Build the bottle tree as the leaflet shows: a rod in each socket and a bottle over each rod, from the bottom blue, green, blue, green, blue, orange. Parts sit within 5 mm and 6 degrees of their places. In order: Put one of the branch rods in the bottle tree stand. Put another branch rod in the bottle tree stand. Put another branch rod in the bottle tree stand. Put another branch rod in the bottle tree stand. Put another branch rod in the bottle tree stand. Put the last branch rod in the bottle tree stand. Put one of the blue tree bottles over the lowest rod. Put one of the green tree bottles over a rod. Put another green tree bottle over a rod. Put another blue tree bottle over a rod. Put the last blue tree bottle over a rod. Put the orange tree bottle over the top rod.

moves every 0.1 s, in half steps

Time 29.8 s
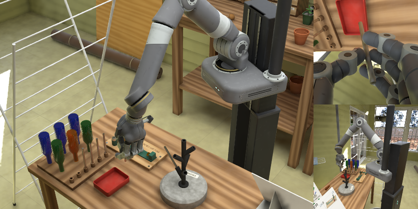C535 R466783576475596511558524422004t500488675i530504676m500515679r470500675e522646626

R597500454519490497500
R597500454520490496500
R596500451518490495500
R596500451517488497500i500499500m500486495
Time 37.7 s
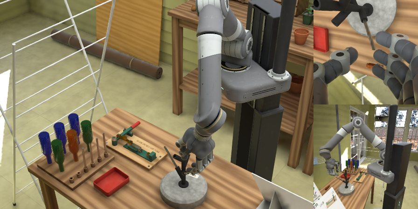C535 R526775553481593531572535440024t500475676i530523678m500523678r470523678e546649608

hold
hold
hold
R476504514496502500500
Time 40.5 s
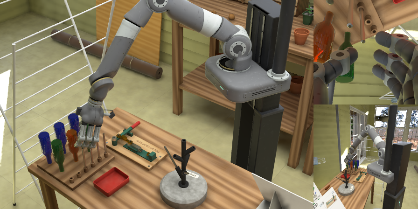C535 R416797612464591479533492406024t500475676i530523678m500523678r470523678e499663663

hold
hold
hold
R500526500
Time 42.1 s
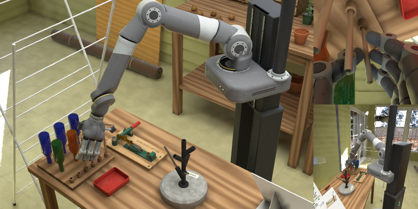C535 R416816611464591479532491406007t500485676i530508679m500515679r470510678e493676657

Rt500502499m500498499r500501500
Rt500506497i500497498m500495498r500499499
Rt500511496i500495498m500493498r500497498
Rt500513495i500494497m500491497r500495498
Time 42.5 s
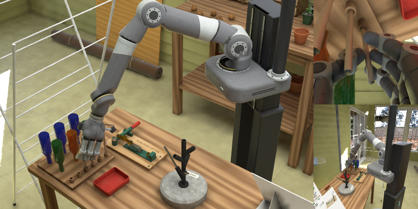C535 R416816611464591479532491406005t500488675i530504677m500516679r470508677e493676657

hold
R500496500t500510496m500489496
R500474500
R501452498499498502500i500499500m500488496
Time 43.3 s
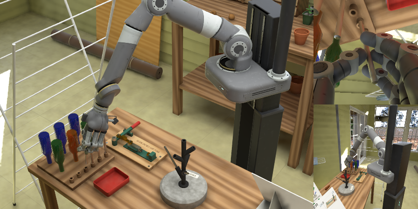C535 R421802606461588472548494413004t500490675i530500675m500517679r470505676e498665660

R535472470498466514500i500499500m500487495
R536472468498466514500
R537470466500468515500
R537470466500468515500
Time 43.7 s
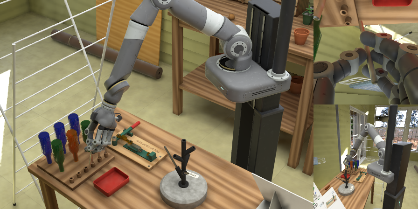C535 R429795599459583462569501428004t500490675i530500675m500517679r470504676e503658660

R534470467498466514500
R534472469498466514500
R534472469498468514500
R536472468498468514500
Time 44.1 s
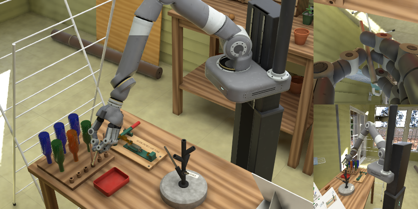C535 R437789591461578451585509447004t500490675i530500675m500517679r470504676e506654661

R536470468498468514500
R535470470498466514500
R534470469497466516500t500508497m500486495
R534472469498468514500
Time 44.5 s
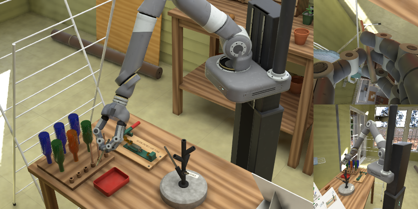C535 R445782584466573441593519470004t500490675i530500675m500516679r470504676e509650663

R532472468498470514500
R530474472499472513500
R527480475500474511500
R520484480499480508500
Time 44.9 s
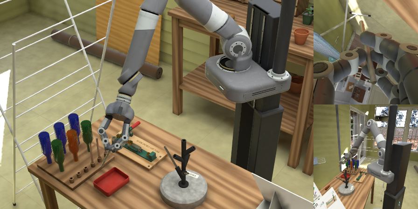C535 R451777578472570434595528489004t500489675i530500675m500516679r470504676e511648664

R511490490498488505500
R503496497499496502500
hold
hold
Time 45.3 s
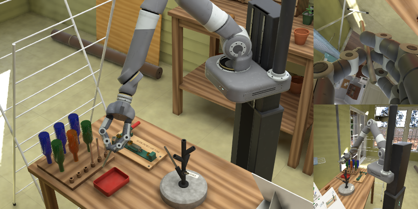C535 R452776577473569433595530492004t500489675i530500675m500516679r470504676e512648664

hold
B493500500
B480500500
Rm500485494r500499500 B467500500
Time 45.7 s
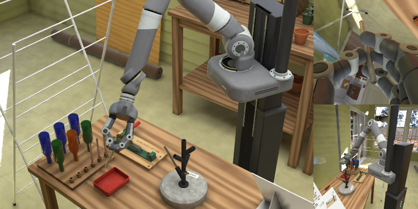C535 R457776579473569433595529492004t500489675i530500675m500516679r470504676e515648665

B456500501
B447500501
B442500501
B440500500
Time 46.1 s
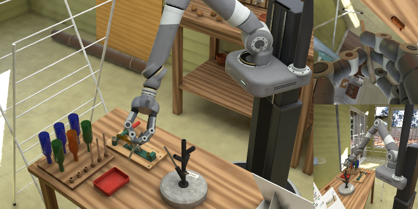C535 R479776588473569433595530492004t500489675i530500675m500516679r470504676e536648674

B441500500
B446500500
B454500501
B465500501
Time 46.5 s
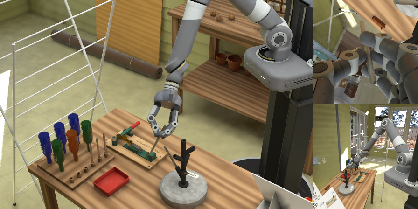C535 R500776596473569433595530492004t500489675i530500675m500516679r470504676e558648682

B477500500
hold
hold
hold
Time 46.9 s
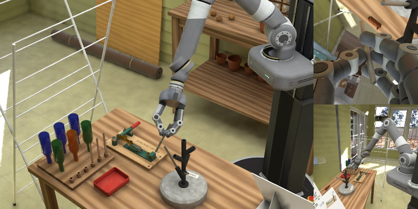C535 R503776597473569433595530492004t500489675i530500675m500516679r470504676e563648684

hold
hold
hold
hold
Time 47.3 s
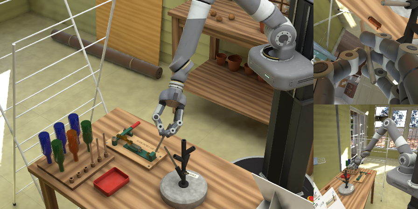C535 R503776597473569433595530492004t500489675i530500675m500516679r470504676e563648684

R513500506500492504500
R528498510499482508500
R541498516499474513500
R548500519498470514500
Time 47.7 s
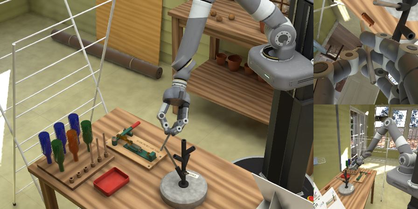C535 R510776600478567429593537506004t500489675i530500675m500516679r470504676e564647686

R552502521498468514500
R552502521500466515500
R552500521500464515500
R553500519500466515500
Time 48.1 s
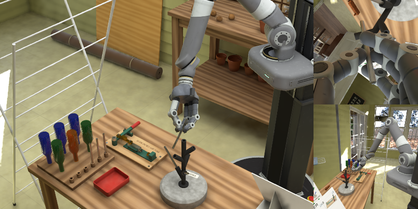C535 R522776604489565425583548529004t500489675i530500675m500516679r470504676e566645689

R552500521498466514500t500508497m500484494
R552500521498466514500
R550502520498466514500
R546504514499468513500
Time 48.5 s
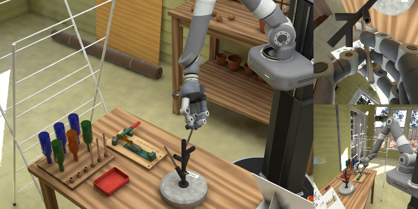C535 R534776609501563423567557548004t500489676i530500675m500516679r470504676e567644691

R523516497500478509500
R501526483500490504500
R496520485
R498506495
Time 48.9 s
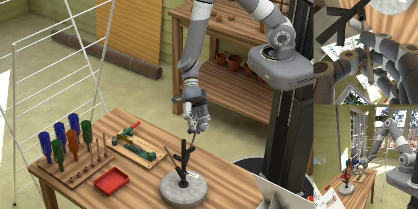C535 R535780606505563423562559552004t500489676i530500675m500516679r470504676e564647689

R502498501500500500500
hold
R498500499
R497502497
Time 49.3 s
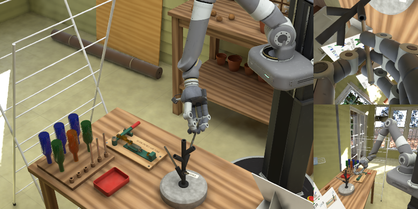C535 R535780606505564423561559552004t500489676i530500675m500516679r470504676e564647689

R496504494
R495506491
R495506491
R496506494
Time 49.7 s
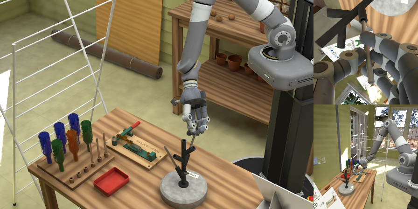C535 R534781604505563423561559552004t500489676i530500675m500516679r470504676e562649688

R496506494
R496508494
R496508494
R496508494
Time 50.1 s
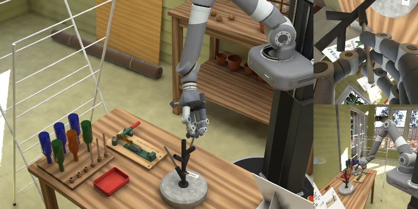C535 R533783603505563423562559552004t500489676i530500675m500516679r470504676e560650688

R496506494
R496508494
R496508494
R496508494
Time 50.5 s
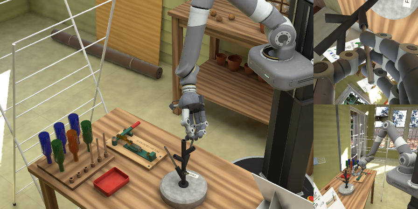C535 R532785602505563423562559552004t500489676i530500675m500516679r470504676e559652687

R496506494
R496506494
R497508492
R497508492
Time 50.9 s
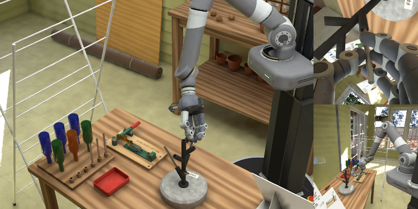C535 R531787600505564423561559552004t500489676i530500675m500516679r470504676e557654686

R496506494
R496506494
R496508494
R496506494
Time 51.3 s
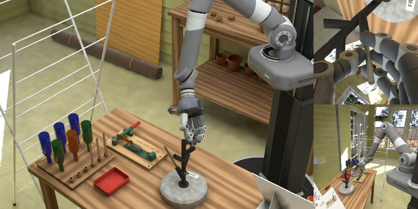C535 R531788599505563423561559552004t500489676i530500675m500516679r470504676e556656685

hold
R500500500
hold
hold
hold
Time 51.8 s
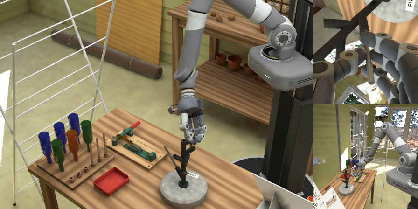C535 R531788599505563423561559552004t500489676i530500675m500516679r470504676e556655685

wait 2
Rt500504499m500491497
R500498500t500501500m500499500
Rt500499500i500502500m500501500r500502500
R500500500t500498499i500503500m500503499r500503500
Rt500496499i500505500m500503499r500505500
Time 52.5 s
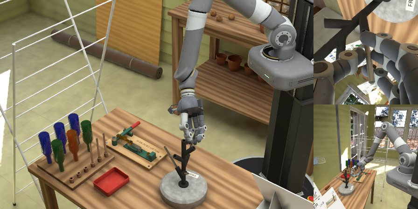C535 R531788599505564423562559552007t500487676i530501675m500518679r470505676e556655685

Rt500492500i500512501m500506499r500509501
Rt500485501i500520502m500513500r500518502
Rt500487500i500520502r500517501
Ri500515502m500506500r500513501
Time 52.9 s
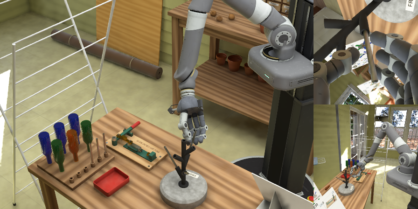C535 R531788599505563423562559552030t500476676i530518677m500529679r470520677e556655685

R507488510m500499500
R514474524t500498500m500496500
R521458536i500502500
R526450545t500501500i500499500m500497499r500499500
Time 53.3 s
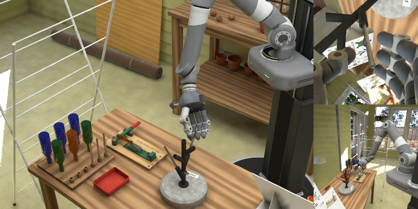C535 R533782603504563423562559552032t500472676i530526678m500527679r470526678e561650688

R518460539501504498500i500499500r500500501
R504478526500508496500t500505499i500497500m500497499r500498500
R495492511500506496500t500501500i500501500m500500501r500501500
R497500503t500505499i500498500m500498500r500498500
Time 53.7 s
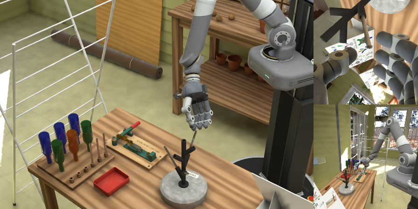C535 R535777610502564423565558549027t500474675i530524678m500525678r470525678e567644691

Rt500499500i500500501m500501500r500500501
Rt500504499i500497499m500498499r500497499
Rt500499501i500499500m500499500r500499500
Rt500504499i500498499m500497499r500497499
Rt500499500i500500501m500499500r500499500
Rt500499500
Rt500498501i500501500m500500501 B501500500
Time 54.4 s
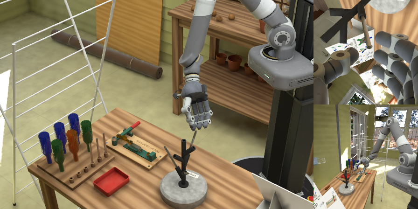C535 R535777610503564423565557550024t500476675i530523678m500523677r470523678e567644691

B502500500
B503500500
hold
B502500500
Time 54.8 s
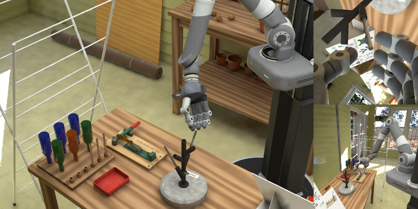C535 R534777609503564423565557550025t500475676i530523678m500523678r470523678e566644690

B503500500
B504500500
B504500500
B504500500
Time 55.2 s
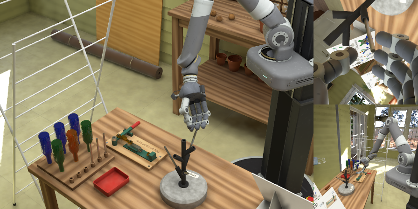C535 R533777609503564423565557550025t500475676i530523678m500523678r470523678e565644690

B504500500
B504500500
B504500500
B504500500
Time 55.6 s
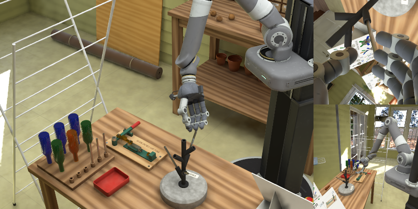C535 R531777608503564423565557550025t500475676i530523678m500523678r470523678e563644689

B505500500
B505500500
B505500500
B505500500
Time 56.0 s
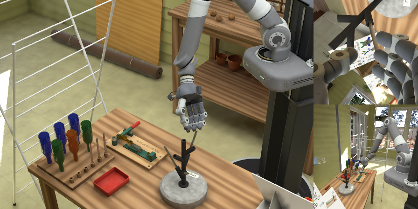C535 R529777607503564423565557550025t500475676i530523678m500523678r470523678e561644688

B506500500
B506500500
B505500500
B505500500
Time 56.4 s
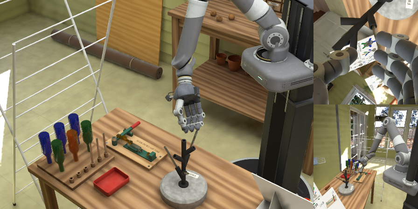C535 R527777606503564423565557550025t500475676i530523678m500523678r470523678e559644687

B505500500
B505500500
B505500500
B506500500
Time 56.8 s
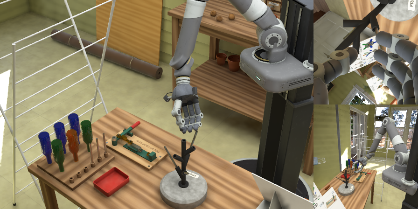C535 R525777605503564423565557550025t500475676i530523678m500523678r470523678e557644687

B505500500
B505500500
B505500500
B505500500
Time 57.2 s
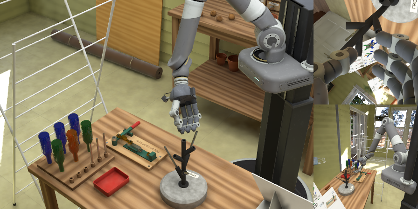C535 R523777605503564423565557550025t500475676i530523678m500523678r470523678e554644686

B504500500
B504500500
B504500500
B504500500
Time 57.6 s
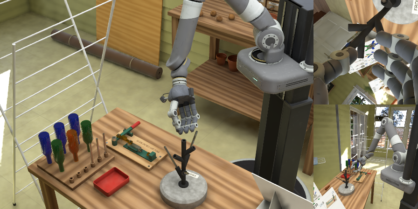C535 R521777604503564423565557550025t500475676i530523678m500523678r470523678e553644685

B503500500
B503500500
hold
B502500500
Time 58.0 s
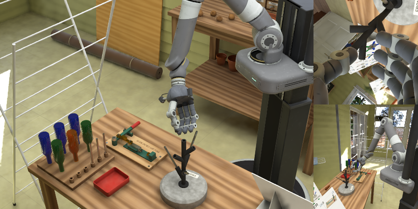C535 R520777603503564423565557550025t500475676i530523678m500523678r470523678e552644685

B502500500
B502500500
hold
B501500500
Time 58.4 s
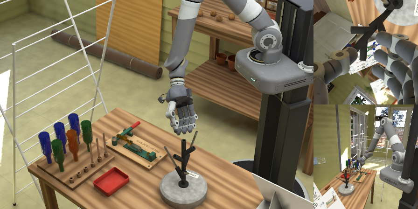C535 R519777603503564423565557550025t500475676i530523678m500523678r470523678e551644684

hold
B501500500
B508500501
B520500501
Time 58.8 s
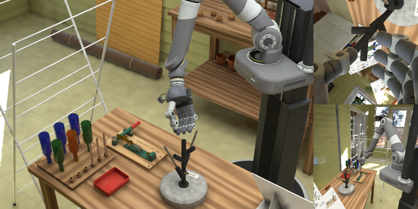C535 R518776603503564423565558550025t500475676i530523678m500523678r470523678e550644684

B533500500
B545500500
B554500500
B558500500
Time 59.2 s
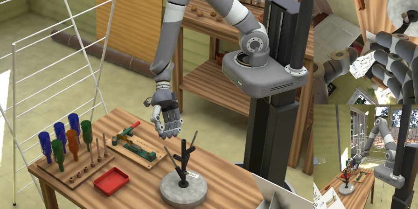C535 R501777596503564423565558550025t500475676i530523678m500523678r470523678e532644677

B559500501
B557500501
B550500500
B541500500
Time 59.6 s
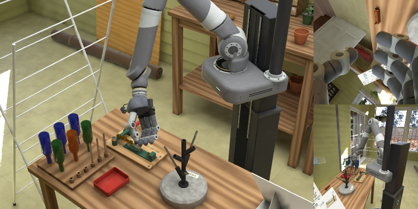C535 R478777586503564423565557550025t500475676i530523678m500523678r470523678e510644667

B529500500
B515500500
hold
hold
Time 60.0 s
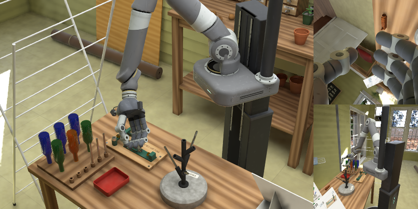C535 R470777583503564423565557550025t500475676i530523678m500523678r470523678e502644664

hold
hold
R490504507500508496500
R485506515501518492500
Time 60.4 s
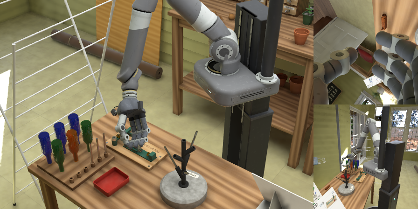C535 R470777584502564423567557548025t500475676i530523678m500523678r470523678e502644665

R479508517502524490500
R477510518501524487500
R474512519502528486500
R470512524502532486500
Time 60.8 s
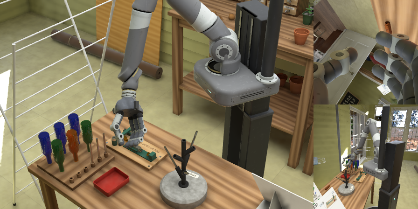C535 R465779588493565424580549535025t500475676i530523678m500523678r470523678e501645667

R472512525502534486500
R469514526503534484500
R470514524503534484500
R468512523503534484500
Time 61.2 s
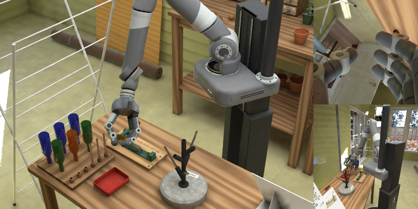C535 R458782593482568428592538513025t500475676i530523678m500523678r470523678e501645668

R470512524502534486500
R467512525502534486500
R467512525503534484500
R468512523503534484500
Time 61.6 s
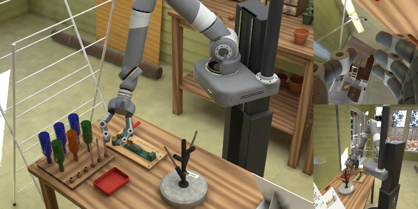C535 R450785599473571435596526489025t500475676i530523678m500523678r470523678e500646669

R470512524503534484500
R470512524503534484500
R468512523502534486500
R468512523502534486500
